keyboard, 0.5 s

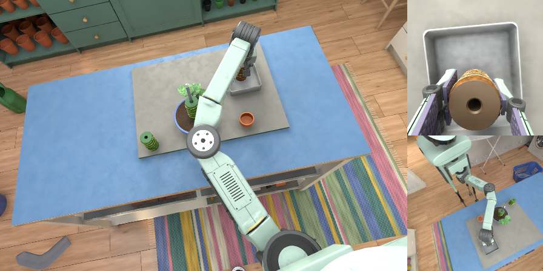R 69 827 635, -2 97 24, 100 0 9, 46. Base. Camera 899, -9 92 38, 99 10 0

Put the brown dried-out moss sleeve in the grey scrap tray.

> f1 w1 z10
